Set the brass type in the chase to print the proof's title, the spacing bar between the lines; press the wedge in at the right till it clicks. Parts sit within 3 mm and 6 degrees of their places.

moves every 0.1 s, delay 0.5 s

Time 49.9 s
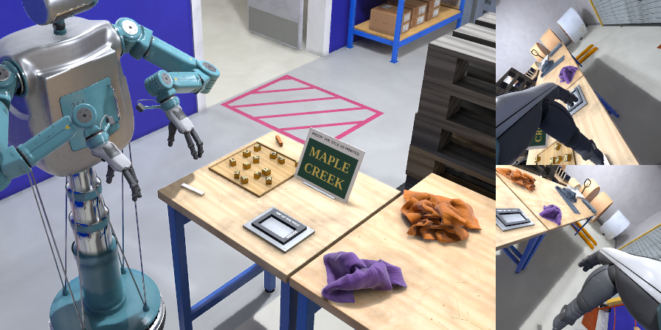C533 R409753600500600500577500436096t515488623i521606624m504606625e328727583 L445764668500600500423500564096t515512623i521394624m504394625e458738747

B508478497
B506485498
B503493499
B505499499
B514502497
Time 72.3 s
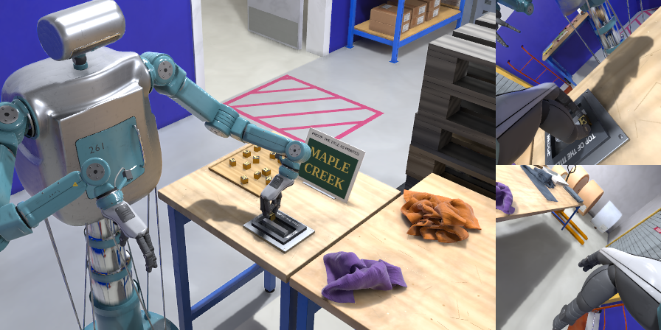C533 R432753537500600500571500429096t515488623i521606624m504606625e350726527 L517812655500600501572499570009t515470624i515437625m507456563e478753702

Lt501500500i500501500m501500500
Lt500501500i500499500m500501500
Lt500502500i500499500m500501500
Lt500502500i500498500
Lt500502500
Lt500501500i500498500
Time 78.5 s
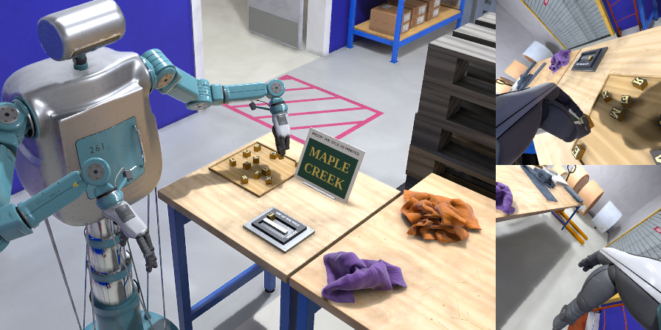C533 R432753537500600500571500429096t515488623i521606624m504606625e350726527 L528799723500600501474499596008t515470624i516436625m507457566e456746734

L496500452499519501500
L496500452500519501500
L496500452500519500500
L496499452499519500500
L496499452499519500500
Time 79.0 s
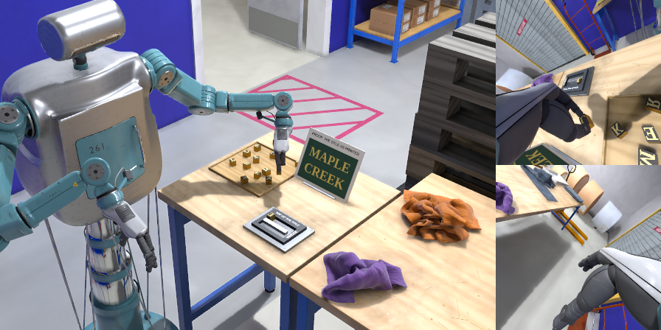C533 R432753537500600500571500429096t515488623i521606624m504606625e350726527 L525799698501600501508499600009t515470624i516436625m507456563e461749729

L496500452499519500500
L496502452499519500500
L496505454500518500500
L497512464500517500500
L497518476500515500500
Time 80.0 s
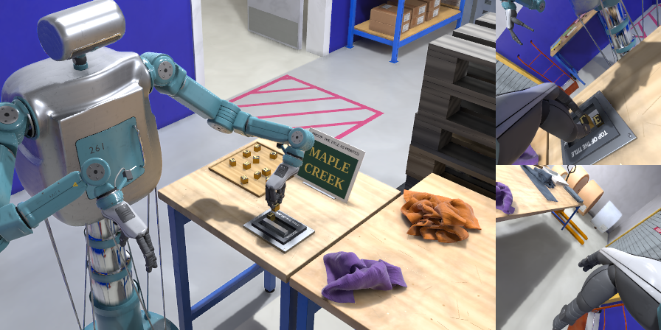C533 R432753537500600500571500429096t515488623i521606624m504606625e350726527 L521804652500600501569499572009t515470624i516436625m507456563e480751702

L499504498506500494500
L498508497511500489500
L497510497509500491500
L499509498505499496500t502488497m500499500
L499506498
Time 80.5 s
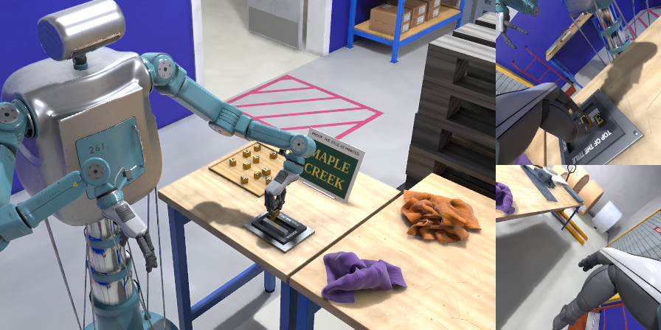C533 R432753537500600500571500429096t515488623i521606624m504606625e350726527 L521805651500600500571500570009t515470624i516436625m507456563e481751700

L498502498499500500500
L498501500497501502500
L500502502495500505500
L502503503492500508500
L502505504491500508500
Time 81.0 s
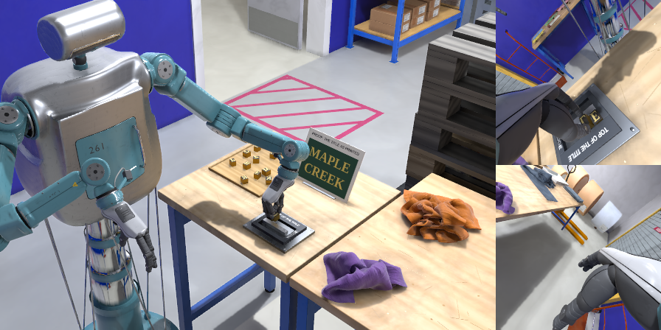C533 R432753537500600500571500429096t515488623i521606624m504606625e350726527 L521810650512599513569483570009t516469624i516436625m507455563e479752701

L502504505494500505500
L501503505
L501501504
L500501502501500500500
hold
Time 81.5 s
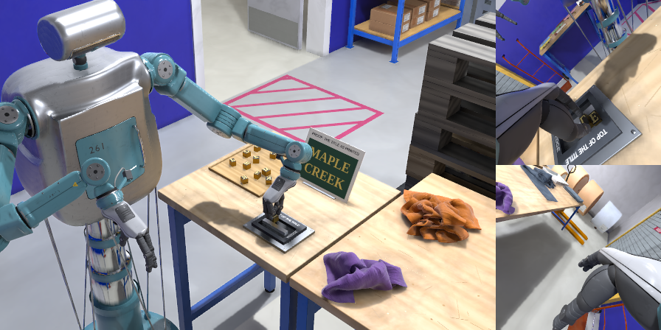C533 R433753537500600500571500429096t515488623i521606624m504606625e350726527 L520811651502600502571497571009t516469625i516436625m507455563e480752699

hold
L500502501t500492497i501510497
Lt500496499i501505499
L500501501t500501500i501500500
L500497501i500499500
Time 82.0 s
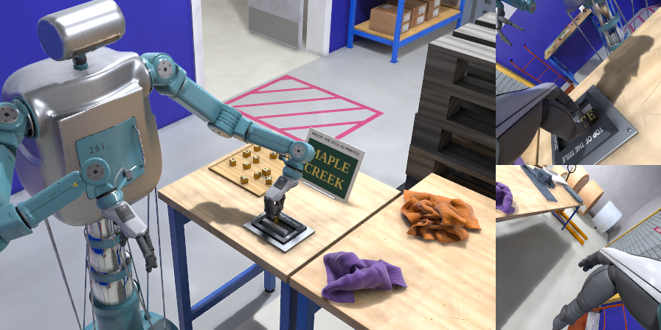C533 R432753537500600500571500429096t515488623i521606624m504606625e350726527 L521812652501600500571499571003t516465623i516438625m507455563e480752699

L500492501t500502500i500498500
L499483503500498500500t500501500i500501500
L497473506500494500500t500503500i500499500m500500501
L492473518500489500500t499510501i499492500m500501505e486501528
L485481534500485500500t499511501i499492500m500502507
L481490545500482500500m500500506
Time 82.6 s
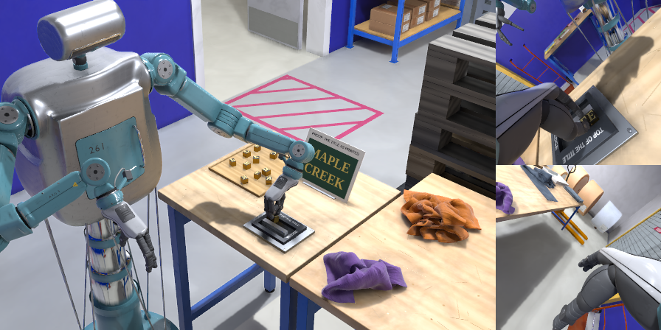C533 R433753537500600500571500429096t515488623i521606624m504606625e350726527 L521810652501600501571499571005t516465623i516437625m507455563e480751700

L480495549499482501500t500505500m500500506
L479499549499482501500i500499500m500500505
L479501549500482500500
L479501549501482500500e453500524
L479500549501482501500e454500518
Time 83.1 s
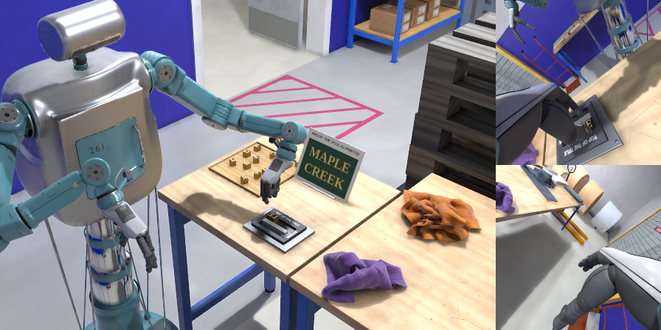C533 R432753537500600500571500429096t515488623i521606624m504606625e350727527 L515799665501600501554499584018t515476624i515429625m507456569e470751717

L479500549500482501500
L479500549500483500500
L480501549501483500500
L480500549501482500500
L479500549500482500500
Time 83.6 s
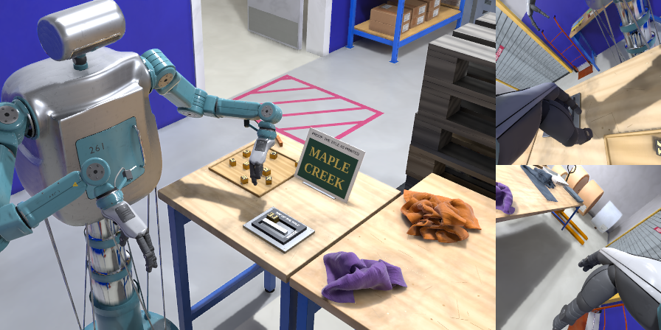C533 R432753537500600500571500429096t515488623i521606624m504606625e350726527 L504799691500600500523500597021t515478624i515428625m507456574e446751733

L479501548500482500500
L480502548500482500500
L480504548500482501500
L483510541500484500500
L488519527501486500500
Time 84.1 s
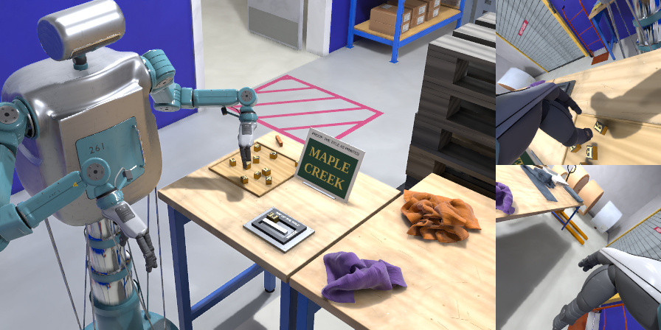C533 R432753537500600500571500429096t515488623i521606624m504606625e350726527 L494799717501600500491500600021t515478624i515428625m507456574e425748738

L494519514501490500500
L498510505
hold
hold
L501511499
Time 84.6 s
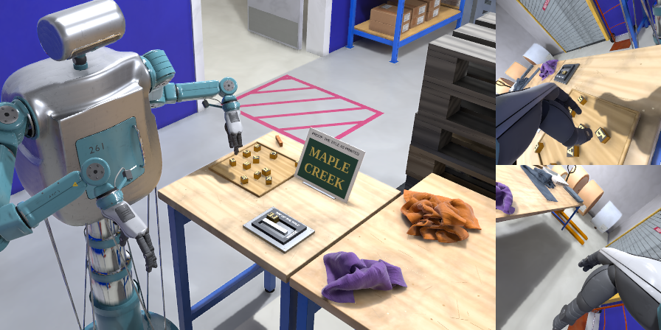C533 R432753537500600500571500429096t515488623i521606624m504606625e350726527 L485803739500600500461500592021t515478624i515428625m507456574e414746737

L501522499500499500500
L500522500
L500515500t500497500i500502500
L500508500t500498500i500501500
L500504500t500494499i500505499m500500499
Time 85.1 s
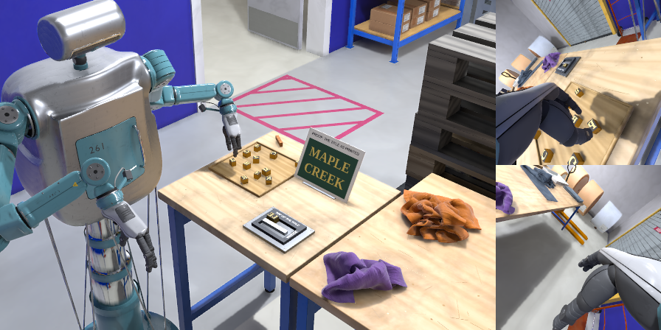C533 R432753537500600500571500429096t515488623i521606624m504606625e350726527 L484807740500600500457500590021t515478624i515428625m507456574e414748736

L500502500t500496500i500503500m499500500
Li500503500
Lt500498501i500502501m500500501
Lt500497500i500503500
Lt500496500i500504500
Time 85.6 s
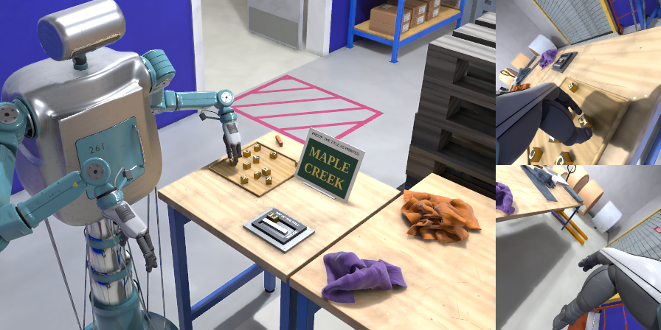C533 R432753537500600500571500429096t515488623i521606624m504606625e350726527 L484815740500600500457500590017t515475624i515430625m507456574e415750734

Lt500496500i500505500
Lt499500500i500501500
Lt500496499i500505499m500500499
Lt500491497i501509497m500500497
L500498500t501488497i501511497
L500487500t501489497m500500497
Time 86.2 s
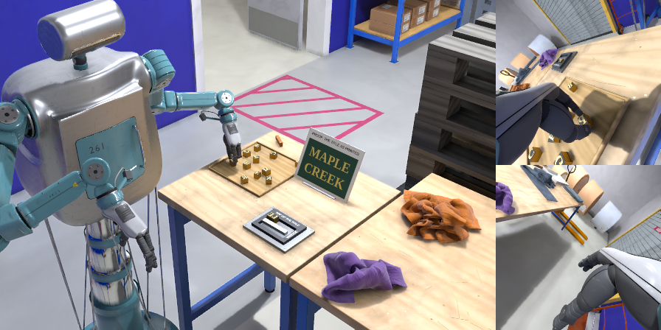C533 R432753537500600500571500429096t515488623i521606624m504606625e350726527 L484815740500600500457500590010t515470625i515434626m507456574e415750734

L501475498500498500500t501488497i502511497m500500497
L504468490500489500500m500500497
L509467479500481500500m500500497
L514476466500476500500e483511482
L519487457500473500500m500500497e488518474
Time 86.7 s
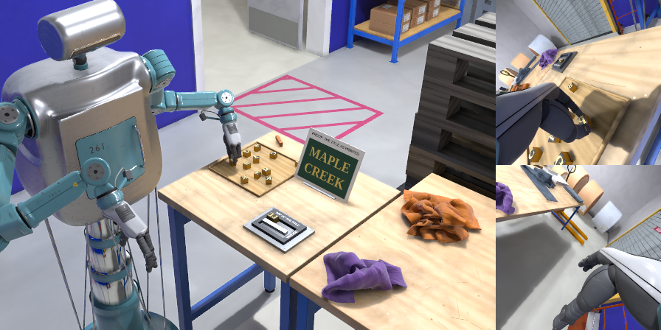C533 R433753537500600500571500429096t515488623i521606624m504606625e350726527 L484813740500600500457500590009t515470624i515436625m507456571e415749735

L522495452499472500500e493522470
L522497450499473500500m500500497e498524466
L521499450499473500500e503527459
L522500450500473499500m500499498e507525460
L522500450500473500500e510519469
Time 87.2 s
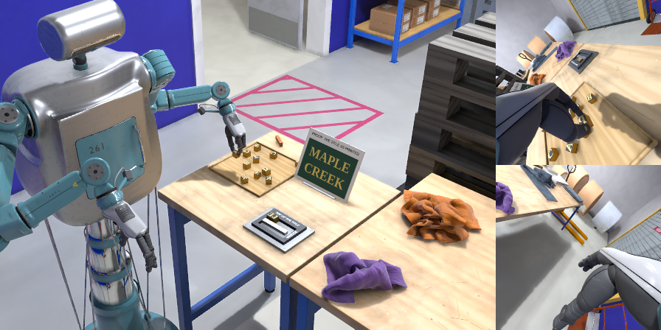C533 R432753537500600500571500429096t515488623i521606624m504606625e350726527 L490800727500600501429499571008t515469624i516436625m507456567e407752729

L522500451500473500500e514515474
L522500452500472499500e519515473
L521500452500472499500e525515471
L521499451500472500500e531514470
L522500452500473500500e537511469
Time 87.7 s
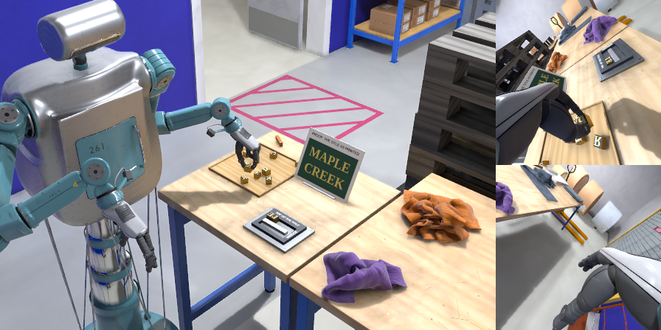C533 R432753537500600500571500429096t515488623i521606624m504606625e350727527 L501799700499600501404499529009t515469624i516436625m507455564e409764710

L523500452500473500500e542509469
L522500452500473500500e546505468
L522501451500473499500e548500467
L521505454500473499500e543496462
L516512465500476499500e529494462
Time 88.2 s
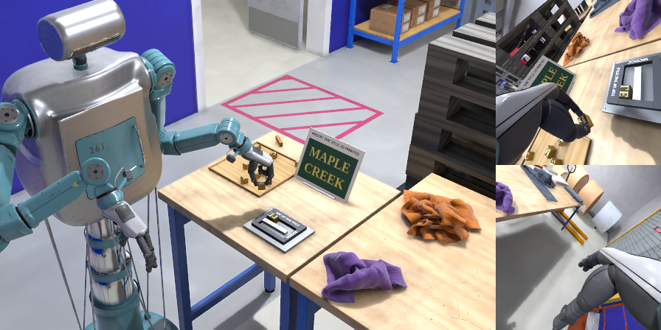C533 R432753537500600500571500429096t515488623i521606624m504606625e350726527 L512799674499600500402499479009t515469624i516436625m507455564e423772694

L509517478500481500500
L503513490500489500500
L501505497
L500501500
hold
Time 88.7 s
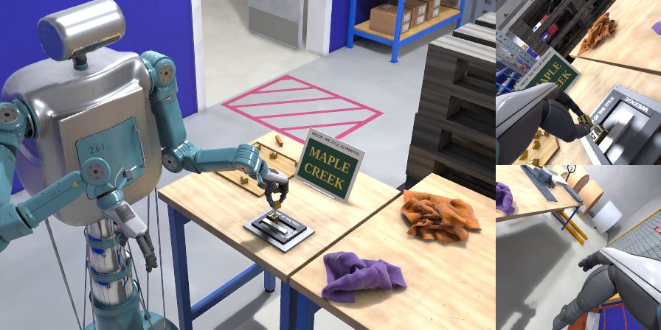C533 R433753537500600500571500429096t515488623i521606624m504606625e350727527 L523802650500600501423501437009t515469624i516436625m507455564e445772675

hold
hold
hold
L499500501
hold
hold
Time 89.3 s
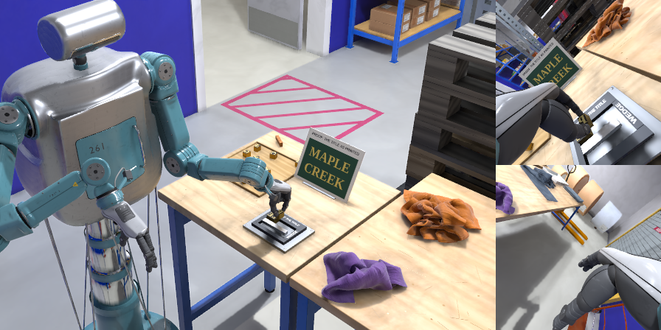C533 R432753537500600500571500429096t515488623i521606624m504606625e350726527 L524805648500600501429501429009t515469624i516436625m507455564e446771671

hold
L501509499
L501516499e503500505
L501516499e505500508
L500511501e504500508
L499506502e503501508
L498502504e503501510
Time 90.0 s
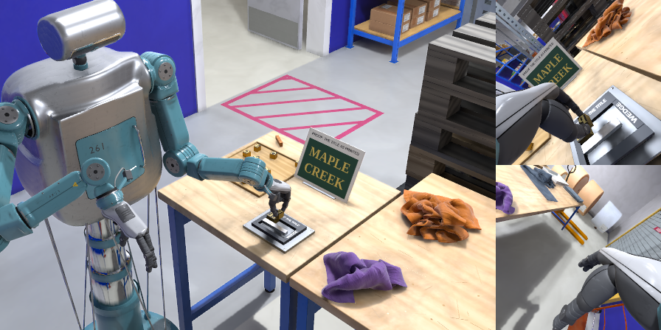C533 R432753537500600500571500429096t515488623i521606624m504606625e350726527 L524807648500600501429501429009t515469624i516436625m507455564e446771671

L499501504e503500510
L500500504e503499508
Le502500505
L500500502
hold
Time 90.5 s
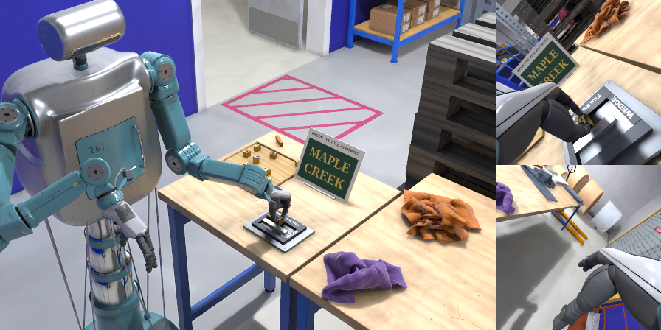C533 R432753537500600500571500429096t515488623i521606624m504606625e350727527 L523812648500600501429501429009t515469624i516436625m507455564e448771676

hold
Lt501494499i501505499
Lt499500500i499500500
Lt500501500i500499500
Lt500501500i500498500
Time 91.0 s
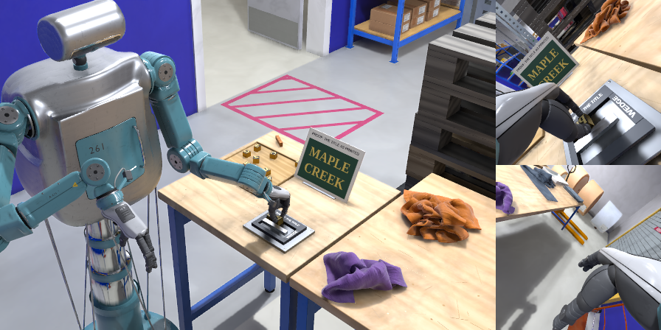C533 R432753537500600500571500429096t515488623i521606624m504606625e350727527 L523812649500600500429500430009t516470624i516436625m507455564e449771678

Lt500502500i501498500
Lt500502500i500497500
Li500498500
Lt500501499
hold
hold
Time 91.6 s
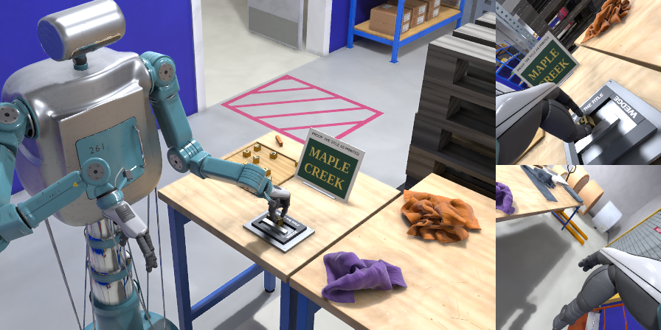C533 R432753537500600500571500429096t515488623i521606624m504606625e350727527 L523812649500600501429501429012t516472625i516435625m507455564e448771678

L500497500m500501504
L500491500t499501500m500500506
L500482502500501500500t499504501i499496500m500500506
L499472506500504500500m499500506
L496472519500507500500t500503500m499501504
L493481536500510500500m500501504
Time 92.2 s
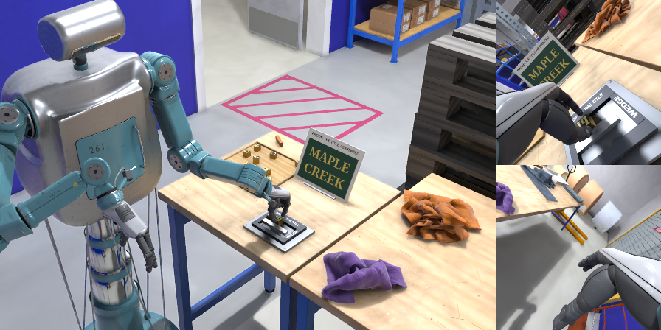C533 R432753537500600500571500429096t515488623i521606624m504606625e350727527 L523812649500600501429501429016t516474624i516432625m507455564e448771678

L491490550501512500500m500500502e484499552
L490496554500512500500e480495556
L490498553500512500500e476491555
L490499553500512500500
L490500553500512500500
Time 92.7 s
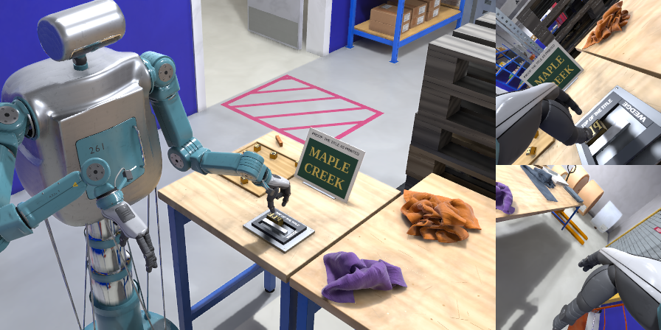C533 R432753537500600500571500429096t515488623i521606624m504606625e350727527 L522801655501600500424501435020t515478625i515429625m506456572e447771686

L490500553500512501500
L490500553500512500500
L490500553500512500500
L490500554500512500500e473465540
L490500554500512500500
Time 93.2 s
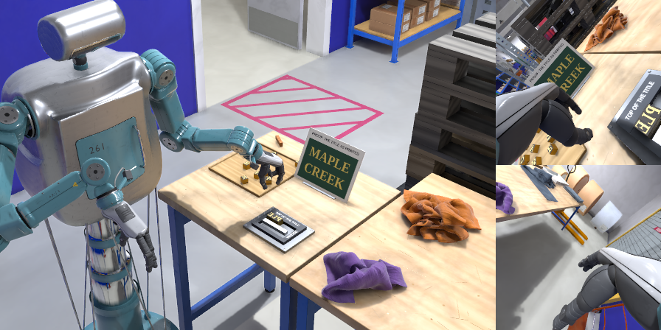C533 R432753537500600500571500429096t515488623i521606624m504606625e350727527 L517799683501600500412501453021t515478624i515428626m506456574e434766714

L490500553500512500500
L490500553500512500500e481466524
L490501553500512500500e482477513
L490504553500512500500e485486506
L491510545500511500500e491496500
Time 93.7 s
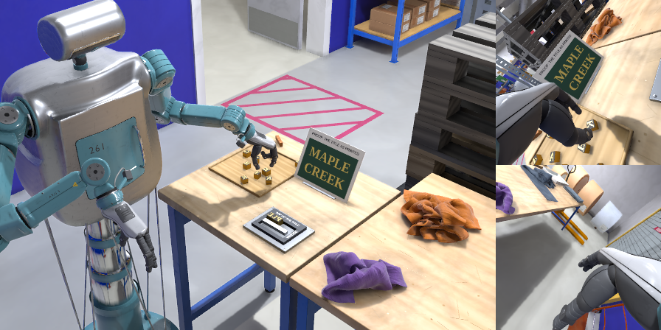C533 R432753537500600500571500429096t515488623i521606624m504606625e350726527 L512799711500600500403500475021t515478624i515428626m506456574e420749736

L494518530501509500500e498508494
L497518515501506500500e501512492
L499511505500503500500e501508495
hold
hold
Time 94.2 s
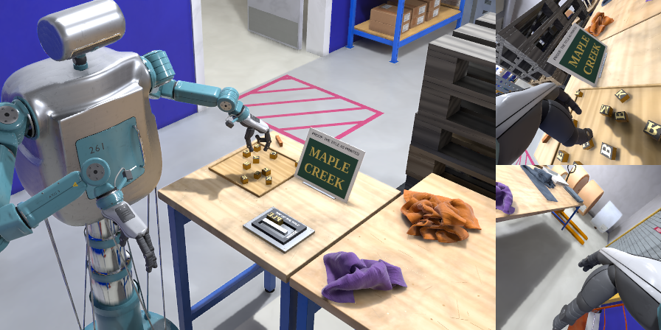C533 R432753537500600500571500429096t515488623i521606624m504606625e350726527 L507800739500600500400500496021t515478624i515428626m506456574e412738743

hold
hold
hold
L500500499
hold
